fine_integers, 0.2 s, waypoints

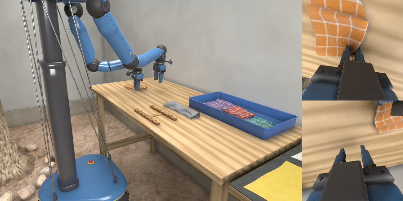R 590 -6 91, 2 14 -99, 0 99 14, 47. L 473 117 15, 0 16 -99, 0 -99 -16, 19. Base. Camera -332 -1317 478, 52 79 -32, 84 -55 1
59047,-570,9120,-5,31161,2209,4714,47315,11703,1504,-29828,34,-61,1888,0,0,0

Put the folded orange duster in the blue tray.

59080,-627,9098,-4,31165,2204,4714,47370,12147,1429,-29776,31,-60,1647,2,81,0
